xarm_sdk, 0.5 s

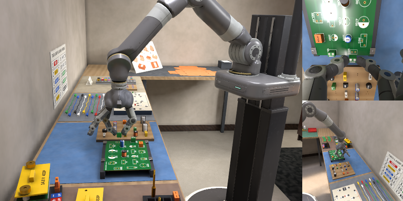R 672 -14 69, -1 0 -100, 92 -39 -1, 15, tips 0 -20 176, 30 111 167, 0 18 178, -30 114 166. Base. Camera 1043 994 518, -43 -85 -29, -90 44 3
arm.set_servo_cartesian([671.6, -14.3, 68.5, -179.7, 0.1, 67.2])
arm.set_gripper_position(85)
arm.move_thumb(0.0, -20.3, 175.9)
arm.move_index(30.3, 110.5, 167.2)
arm.move_middle(0.0, 18.3, 178.0)
arm.move_ring(-30.3, 113.7, 166.1)
base.move(0.0, 0.0, 0.0)

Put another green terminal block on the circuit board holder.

arm.set_servo_cartesian([675.6, -10.0, 67.1, -180.1, 0.2, 69.9])
arm.set_gripper_position(2)
arm.move_thumb(0.0, -17.0, 175.0)
arm.move_index(30.3, 110.6, 167.1)
arm.move_middle(0.0, 13.1, 176.2)
arm.move_ring(-30.3, 114.1, 165.8)
